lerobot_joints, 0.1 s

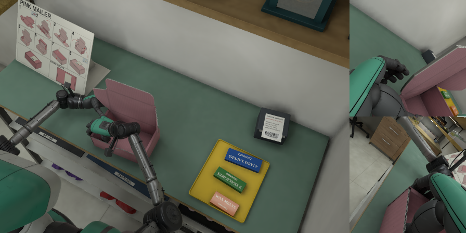R joints 51 17 -54 85 78 -59 -45, 477 105 40, 2 27 -96, 4 96 27, 41, tips 15 18 125, 21 75 125, 4 75 125, -13 75 122, -27 77 109. L joints 47 24 -32 49 126 -65 -7, 594 93 76, -32 -95 -6, -95 31 9, 78, tips 15 -1 125, 21 -94 126, 4 -94 125, -12 -95 121, -27 -94 107. Torso joints 240. Base. Camera 2 -426 1208, 50 21 -84, 40 -91 1
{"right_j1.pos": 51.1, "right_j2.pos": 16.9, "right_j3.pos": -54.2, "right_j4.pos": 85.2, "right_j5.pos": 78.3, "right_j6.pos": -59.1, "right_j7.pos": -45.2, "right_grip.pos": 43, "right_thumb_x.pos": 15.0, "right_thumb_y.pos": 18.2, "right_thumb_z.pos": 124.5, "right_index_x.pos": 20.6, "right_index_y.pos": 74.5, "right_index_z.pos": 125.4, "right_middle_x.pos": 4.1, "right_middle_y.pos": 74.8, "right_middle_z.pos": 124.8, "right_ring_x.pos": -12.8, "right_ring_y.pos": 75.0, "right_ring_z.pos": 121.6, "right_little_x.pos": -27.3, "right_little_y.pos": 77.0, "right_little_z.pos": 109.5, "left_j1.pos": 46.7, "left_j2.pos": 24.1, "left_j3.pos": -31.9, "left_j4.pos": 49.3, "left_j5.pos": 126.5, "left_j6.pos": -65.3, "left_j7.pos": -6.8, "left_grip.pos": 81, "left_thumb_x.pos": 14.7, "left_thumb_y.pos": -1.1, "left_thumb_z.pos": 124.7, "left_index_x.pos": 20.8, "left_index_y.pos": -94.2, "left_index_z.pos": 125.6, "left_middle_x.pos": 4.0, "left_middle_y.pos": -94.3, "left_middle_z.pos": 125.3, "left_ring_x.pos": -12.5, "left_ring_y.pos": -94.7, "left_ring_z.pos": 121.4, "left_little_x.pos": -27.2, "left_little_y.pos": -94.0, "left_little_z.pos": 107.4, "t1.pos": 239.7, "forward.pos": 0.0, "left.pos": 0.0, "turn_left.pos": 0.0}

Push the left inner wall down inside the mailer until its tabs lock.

{"right_j1.pos": 51.1, "right_j2.pos": 16.7, "right_j3.pos": -54.2, "right_j4.pos": 84.5, "right_j5.pos": 78.4, "right_j6.pos": -59.1, "right_j7.pos": -45.5, "right_grip.pos": 43, "right_thumb_x.pos": 15.1, "right_thumb_y.pos": 16.6, "right_thumb_z.pos": 124.8, "right_index_x.pos": 20.6, "right_index_y.pos": 71.5, "right_index_z.pos": 125.3, "right_middle_x.pos": 4.1, "right_middle_y.pos": 72.8, "right_middle_z.pos": 124.8, "right_ring_x.pos": -12.8, "right_ring_y.pos": 72.0, "right_ring_z.pos": 121.6, "right_little_x.pos": -27.3, "right_little_y.pos": 78.0, "right_little_z.pos": 109.4, "left_j1.pos": 47.5, "left_j2.pos": 23.3, "left_j3.pos": -31.6, "left_j4.pos": 46.4, "left_j5.pos": 126.7, "left_j6.pos": -66.7, "left_j7.pos": -8.8, "left_grip.pos": 78, "left_thumb_x.pos": 2.7, "left_thumb_y.pos": -4.1, "left_thumb_z.pos": 123.7, "left_index_x.pos": 20.8, "left_index_y.pos": -93.7, "left_index_z.pos": 125.5, "left_middle_x.pos": 4.0, "left_middle_y.pos": -93.6, "left_middle_z.pos": 125.3, "left_ring_x.pos": -12.4, "left_ring_y.pos": -94.8, "left_ring_z.pos": 121.4, "left_little_x.pos": -27.4, "left_little_y.pos": -94.9, "left_little_z.pos": 107.4, "t1.pos": 239.3, "forward.pos": 0.0, "left.pos": 0.1, "turn_left.pos": 0.0}
